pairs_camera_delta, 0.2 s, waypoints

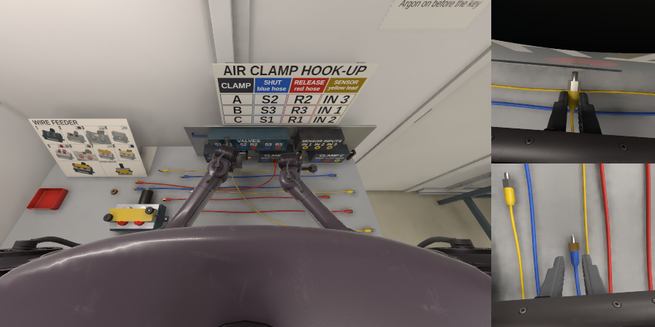R 222 94 783, 29 48 83, -1 87 -50, 22. L -70 17 814, 1 24 97, 100 0 -1, 12. Base. Head 0 60. Camera 778, 0 -50 -87

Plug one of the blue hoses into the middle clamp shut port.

R: position x=+0 y=+0 z=+0 | L: position x=+0 y=-6 z=+3 grip=-12 | base forward=+0 left=+0 turn_left=+0.0 | head pan=-0.1 tilt=-0.2
